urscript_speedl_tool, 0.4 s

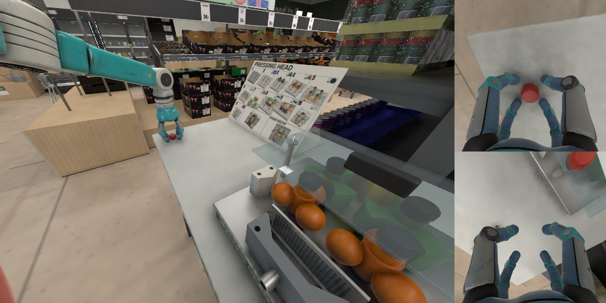R 409 116 -40, -1 100 -1, 81 1 59, 53, tips 0 -33 123, 34 0 124, 0 33 123, -34 0 123. L -225 296 553, 1 100 0, 37 -1 93, 48, tips 0 31 123, 30 0 123, 0 -31 123, -31 0 123. Base. Head 30 34. Camera 1131, 0 56 83, 100 0 0

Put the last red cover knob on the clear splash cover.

speedl(in_tool([0.000, 0.000, 0.000, 0.00, 0.00, 0.00]), a=5) # right
rq_move(147) # right
set_thumb([0.000, 0.000, 0.000]) # right
set_index([0.000, 0.000, 0.000]) # right
set_middle([0.000, 0.000, 0.000]) # right
set_ring([0.000, 0.000, 0.000]) # right
speedl(in_tool([0.000, 0.000, 0.000, 0.00, 0.00, 0.00]), a=5) # left
rq_move(211) # left
set_thumb([0.000, -0.037, -0.001]) # left
set_index([-0.035, 0.000, 0.000]) # left
set_middle([0.000, 0.034, -0.001]) # left
set_ring([0.037, 0.000, 0.000]) # left
set_base([0.000, 0.000, 0.000])
set_head([0.00, 0.00])
